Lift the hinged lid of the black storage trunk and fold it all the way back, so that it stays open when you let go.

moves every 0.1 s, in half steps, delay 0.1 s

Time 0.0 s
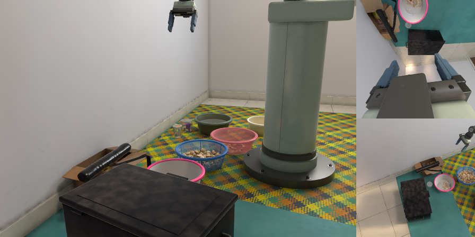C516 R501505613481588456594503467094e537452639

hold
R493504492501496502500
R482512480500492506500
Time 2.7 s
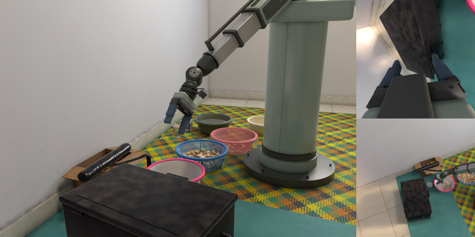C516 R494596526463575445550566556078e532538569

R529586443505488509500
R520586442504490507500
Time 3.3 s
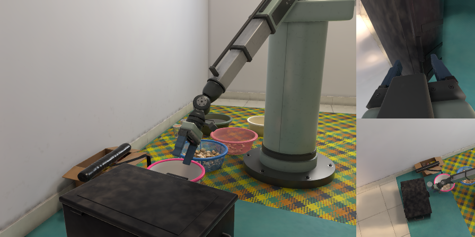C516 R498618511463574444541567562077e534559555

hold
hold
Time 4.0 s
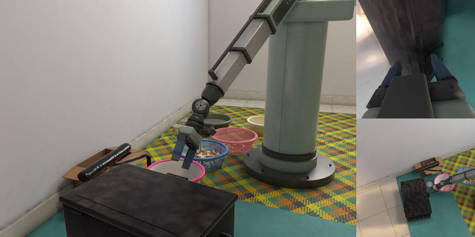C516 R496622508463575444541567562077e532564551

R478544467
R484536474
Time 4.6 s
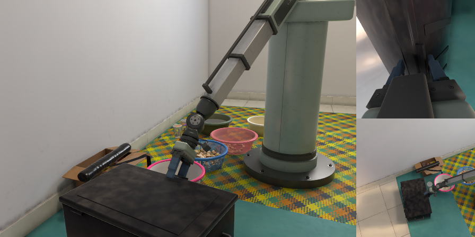C516 R491632501463575444541567562054e527572545

hold
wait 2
R499486496
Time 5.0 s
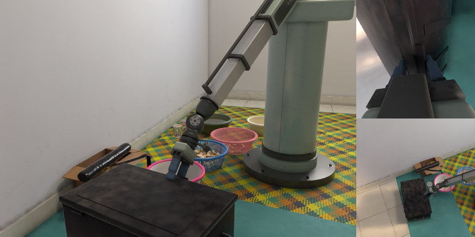C516 R491632501463575444541567562053e527572545

R498470494
R495448491500500500500
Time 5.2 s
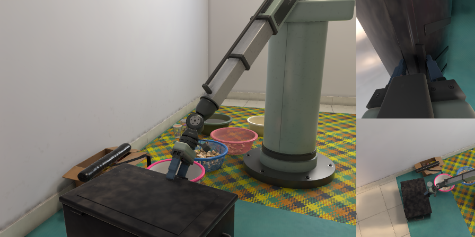C516 R491630501463575444541567562054e527570545

R492430486
R486414479500500500500
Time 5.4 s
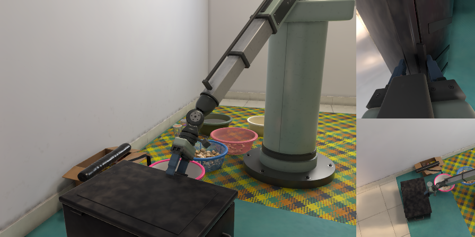C516 R491624500464575445541566563054e527563544

R481406472502500499500
R477404463
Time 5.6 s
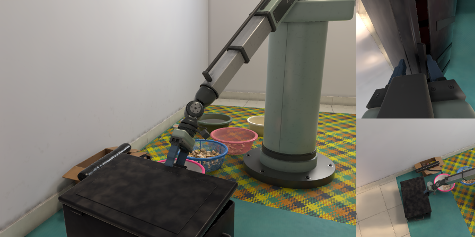C516 R490614499464576445542565563054e525553542

R472406454500500500500
R468414447
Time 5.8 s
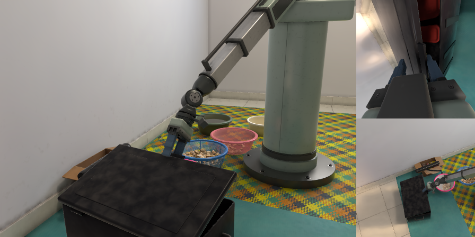C516 R488603495465577446542564564054e523543539

R464416442
R459420439
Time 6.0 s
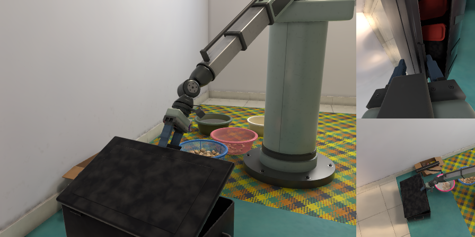C516 R485594490465577447543563565053e520535533

R458424437
R460428437
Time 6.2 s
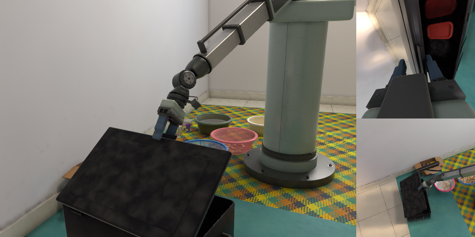C516 R480585484465577446542564564053e516528528

R460432435
R457436431500500500500
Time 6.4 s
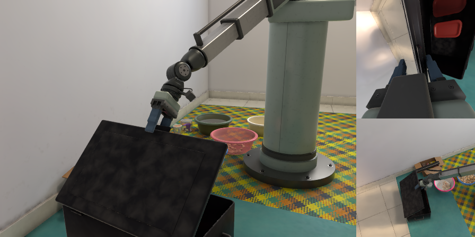C516 R476578477465576446542565564053e512521521

R454444430
R451450425
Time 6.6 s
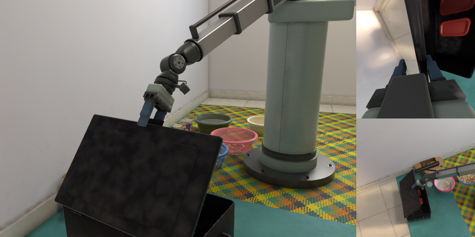C516 R471571469465577446542564564053e507516514

R450458423
R449464419
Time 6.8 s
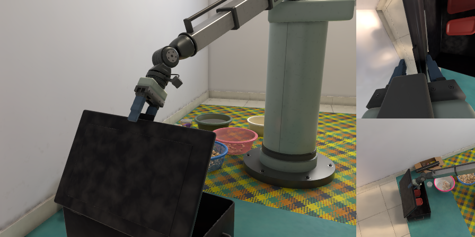C516 R465566461465577446542564564053e501512506

R448472417500500500510
R446480418
